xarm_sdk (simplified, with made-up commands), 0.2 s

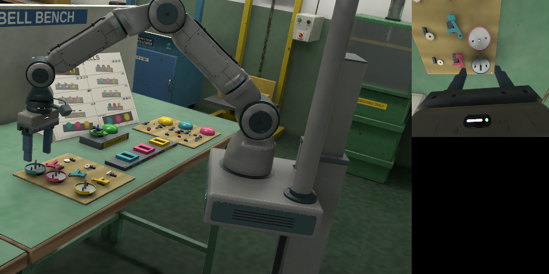R 639 119 62, 0 0 -100, 33 94 0, 66. Base. Camera 225 1330 595, -2 -95 -32, -99 -3 15
arm.set_servo_cartesian([639.1, 118.7, 62.4, -179.8, 0.0, 160.4])
arm.set_gripper_position(509)
base.move(0.0, 0.0, 0.0)

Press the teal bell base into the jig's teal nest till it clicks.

arm.set_servo_cartesian([642.0, 117.7, 46.9, -179.8, 0.0, 160.4])
